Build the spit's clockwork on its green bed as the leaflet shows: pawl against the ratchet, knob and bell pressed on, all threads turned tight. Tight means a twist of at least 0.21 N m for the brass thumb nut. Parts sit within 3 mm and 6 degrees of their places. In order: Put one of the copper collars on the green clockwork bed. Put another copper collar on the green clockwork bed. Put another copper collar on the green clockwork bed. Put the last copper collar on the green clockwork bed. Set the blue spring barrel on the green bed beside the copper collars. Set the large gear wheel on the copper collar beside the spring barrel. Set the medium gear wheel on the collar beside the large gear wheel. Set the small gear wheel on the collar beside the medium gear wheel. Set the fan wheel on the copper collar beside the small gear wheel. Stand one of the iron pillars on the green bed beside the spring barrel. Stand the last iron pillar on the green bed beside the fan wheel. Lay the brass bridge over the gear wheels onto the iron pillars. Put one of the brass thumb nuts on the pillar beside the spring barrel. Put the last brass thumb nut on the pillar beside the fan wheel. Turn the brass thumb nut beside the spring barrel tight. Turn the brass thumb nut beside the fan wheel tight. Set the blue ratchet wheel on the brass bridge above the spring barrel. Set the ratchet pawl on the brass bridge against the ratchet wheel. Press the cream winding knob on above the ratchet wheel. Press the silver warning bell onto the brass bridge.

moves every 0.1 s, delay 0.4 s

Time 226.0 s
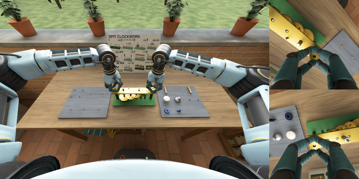C552 R528605334500600500402500519000t519496628i519505630m481507631r481500627e593552293 L471605334500600500424500435000t520500627i519493631m481500627r481508632e406540294 E500552

R500500500500477500500i500499500 L500500499500477500500
R500499499500455500500 L500499498500455500500
R500499499500439500500 L500499499500439500500m500501500
R500499499500432500500e499497500 L500499499500432500500e502494500
R500500499500429500500 L500500499501429500500
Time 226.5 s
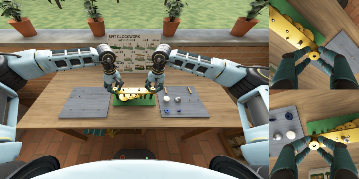C552 R528605334500600500402500518017t519484631i519517631m481516631r481481631e593552294 L471605334500600500424500435018t519518632i519483631m481482631r481516631e406540294 E500552

R500500499500428500500 L500499499501428500500
R500499498500428500500 L500500498500428500500
R500499499500429500500 L500499499500428500500
R500499499500429500500 L499499499500428500500e502495500
R500500499500428500500 L499499499500429500500
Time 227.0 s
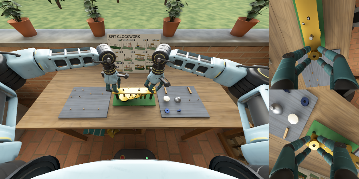C552 R528605334500600500418500442016t519484631i519516631m481517631r481483631e593551294 L471605334500600500494500400016t519516631i519484631m481484631r481516631e406539294 E500552

R500500499500428500500 L500499499500429500500
R500499499501428500500 L500500499500428500500
R500499499501428500500 L500500499500428500500e503493500
R500499499500429500500 L500500499500428500500
R500499498500429500500 L500499499500429500500
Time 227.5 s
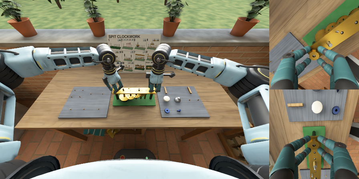C552 R528605334500600500507500400016t519484631i519516631m481517631r481483631e593552294 L471605334500600500583500444016t519516631i519484631m481484631r481516631e407537294 E500552

R500499498500429500500e500498500 L500499498500428501500
R500500499500428500500 L500499499500428500500
R500500499500428500500 L500499499500428500500
R500500499500428500500 L500500499500429500500
R500499499500428500500 L500499499500429500500e505492500
